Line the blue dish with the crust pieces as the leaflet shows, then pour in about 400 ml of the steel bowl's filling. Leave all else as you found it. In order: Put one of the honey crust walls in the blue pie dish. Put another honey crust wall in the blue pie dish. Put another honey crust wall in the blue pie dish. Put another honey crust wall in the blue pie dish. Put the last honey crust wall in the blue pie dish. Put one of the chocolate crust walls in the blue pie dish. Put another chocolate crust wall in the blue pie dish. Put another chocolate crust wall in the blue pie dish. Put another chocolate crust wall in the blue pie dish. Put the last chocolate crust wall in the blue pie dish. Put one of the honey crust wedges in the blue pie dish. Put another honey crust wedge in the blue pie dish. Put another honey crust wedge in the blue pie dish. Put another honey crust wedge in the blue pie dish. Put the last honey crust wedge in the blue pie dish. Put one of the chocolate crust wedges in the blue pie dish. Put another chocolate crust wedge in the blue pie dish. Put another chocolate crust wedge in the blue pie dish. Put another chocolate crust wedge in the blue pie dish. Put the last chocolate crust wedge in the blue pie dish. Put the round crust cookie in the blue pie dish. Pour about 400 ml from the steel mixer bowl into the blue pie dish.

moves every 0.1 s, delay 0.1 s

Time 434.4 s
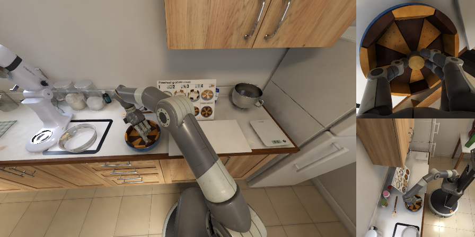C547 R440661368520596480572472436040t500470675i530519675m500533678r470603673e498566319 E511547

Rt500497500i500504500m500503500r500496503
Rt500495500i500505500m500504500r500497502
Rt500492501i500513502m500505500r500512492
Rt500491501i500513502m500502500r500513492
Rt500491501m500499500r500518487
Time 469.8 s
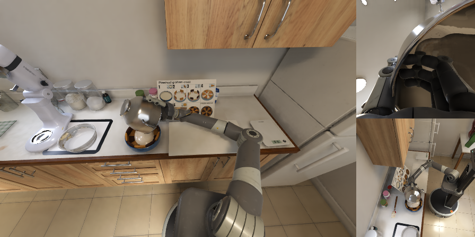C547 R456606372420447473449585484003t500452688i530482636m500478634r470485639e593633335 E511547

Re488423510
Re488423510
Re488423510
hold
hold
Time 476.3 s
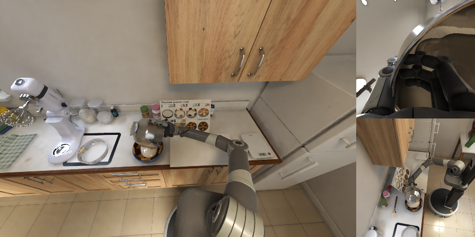C547 R456651372420447473449585484003t500452688i530482636m500478634r470485639e585655332 E511547

R501497500499500503500
R502497500498500504500
R502496500498500505500
R504494501498500505500
R505492501498500506500
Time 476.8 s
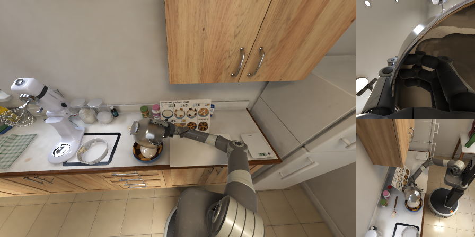C547 R457650372421444474447583482003t500452688i530482636m500478634r470485639e585657332 E511547

R506490501498500506500e499499501
R505489501498500506500e499495503
R505489502498500507500e498500500
R505490501498500507500e498505498
R505489501499500506500e498503499
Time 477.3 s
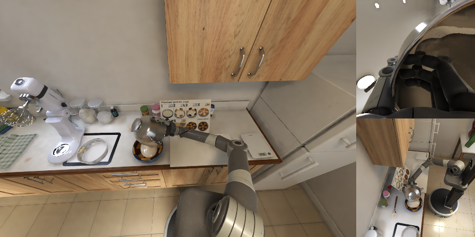C547 R460646373426437476440578480003t500452688i530482636m500478634r470485639e584656332 E511547

R506489501499500506500e499502499
R506489501498500507500e498501500
R505490501497499507500e497500501
R504490500498500507500
R504490500498500506500
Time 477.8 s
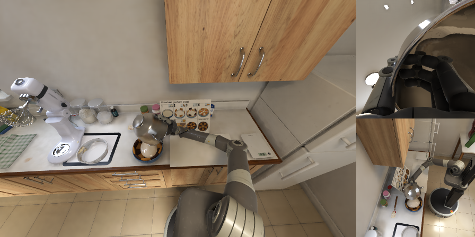C547 R463642374431431478434572478003t500452688i530482636m500478634r470485639e584656333 E511547

R504491501498500505500
R503492501499500505500
R502494500499500505500
R501495499
hold
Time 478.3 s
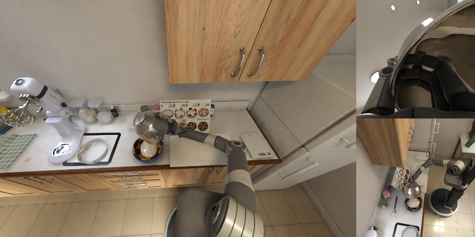C547 R465638375436426479430567477003t500452688i530482636m500478634r470485639e584657332 E511547

hold
hold
hold
hold
hold
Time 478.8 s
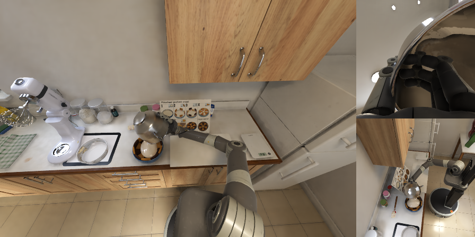C547 R465638375436426479430567477003t500452688i530482636m500478634r470485639e584657332 E511547

hold
hold
hold
hold
hold
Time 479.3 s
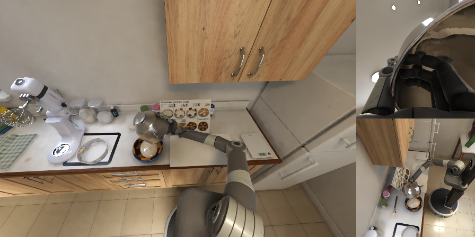C547 R465638375436426479429567477003t500452688i530482636m500478634r470485639e584657332 E511547

hold
hold
hold
hold
hold
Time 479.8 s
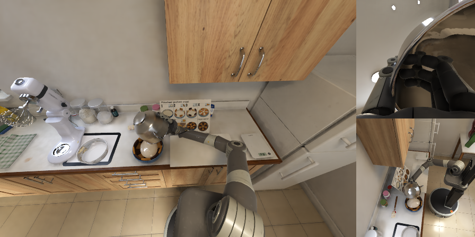C547 R465638375436426479429567477003t500452688i530482636m500478634r470485639e584657332 E511547

hold
hold
hold
hold
hold
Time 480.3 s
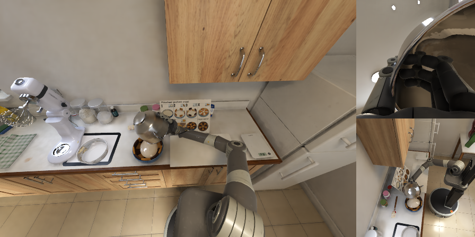C547 R465638375436426479429567477003t500452688i530482636m500478634r470485639e584657332 E511547

hold
hold
hold
hold
hold
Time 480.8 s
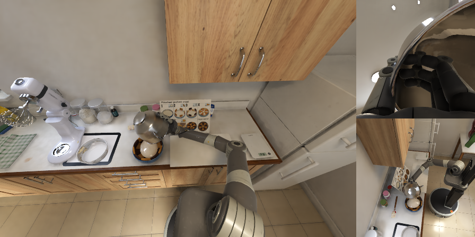C547 R465638375436426479429567477003t500452688i530482636m500478634r470485639e584657332 E511547

hold
hold
R494497497
R489496495499500503500
R486496495
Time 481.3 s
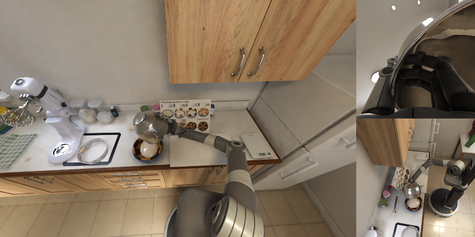C547 R464638375436426479429567477003t500452688i530482636m500478634r470485639e583658332 E511547

R488492495e493494505
R493470497e502481507
R498455498
R501489498
R501527499
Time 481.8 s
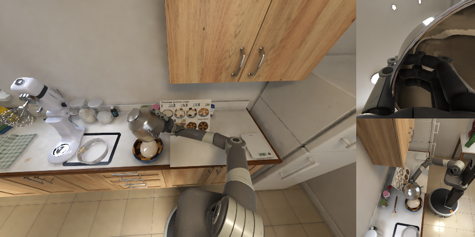C547 R459628373437425479429566477003t500452688i530482636m500478634r470485639e582651336 E511547

R499507501
R500467500
R502487497
R500527498
R498507502
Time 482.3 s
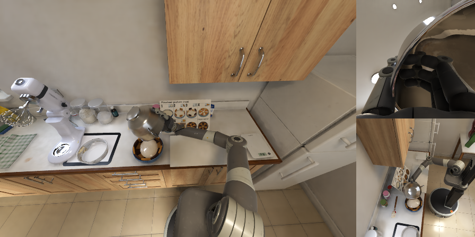C547 R460629373437425479429566477003t500452688i530481636m500478633r470485639e582651337 E511547

R499468501
R502486497i500494496m500496498
R501526497i500494496m500495497
R498507501m500494497r500493494
R499468500m500494497
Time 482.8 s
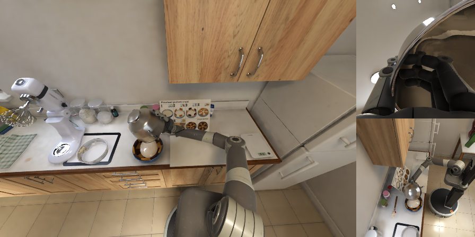C547 R459634373437425479429566477003t500452688i530482636m500479634r470485639e581653336 E511547

R502487497i500494496m500494497r500492494e500498500
R501531498i500494495m500494496e492522494
R498534501e491522495
R499509500m500498496e496510497
Ri500494494m500496494
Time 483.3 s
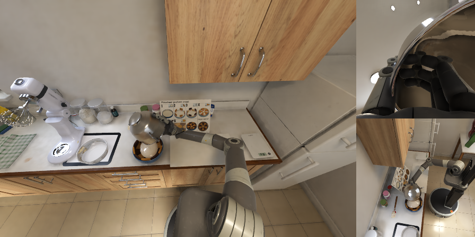C547 R460638373437425480429567477003t500452688i530482637m500478635r470485640e581655334 E511547

Rm500495491
Ri500494493
hold
Rm500494490
R500497499
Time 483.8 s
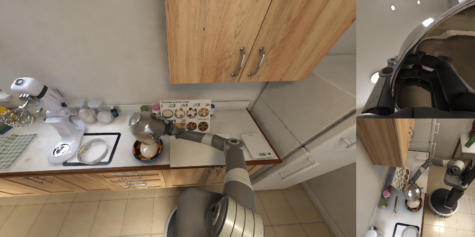C547 R460638373437425480429566477003t500452688i530482636m500478634r470485639e580655335 E511547

hold
hold
hold
hold
hold
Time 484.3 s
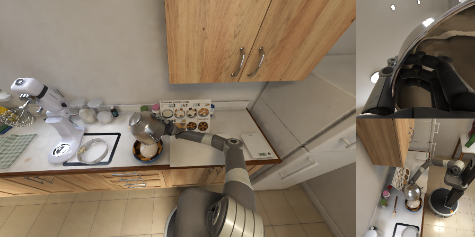C547 R459638373437425479429566477002t500452688i530482636m500478634r470485639e580655335 E511547

hold
hold
hold
hold
hold
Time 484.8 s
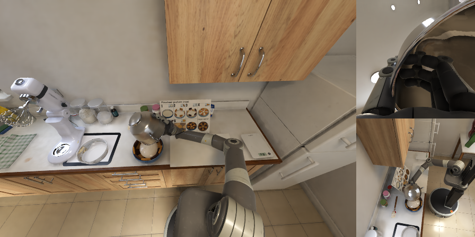C547 R460638373437425479429566477002t500452688i530482636m500478634r470485639e580655335 E511547

hold
hold
hold
hold
hold
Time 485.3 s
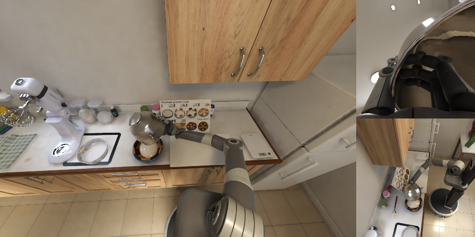C547 R460638373437425479429566477002t500452688i530482636m500478634r470485639e580655335 E511547

hold
hold
hold
hold
hold
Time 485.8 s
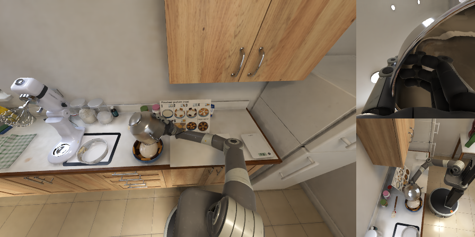C547 R460638373437425479429566477002t500452688i530482636m500478634r470485639e580655335 E511547

hold
hold
hold
hold
hold
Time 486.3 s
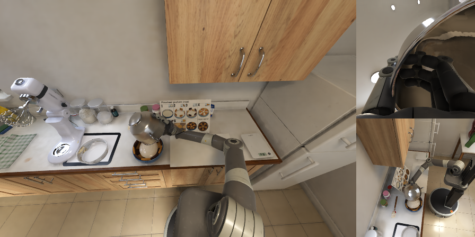C547 R460638373437425479429566477002t500452688i530482636m500478634r470485639e580655335 E511547

hold
hold
hold
hold
hold
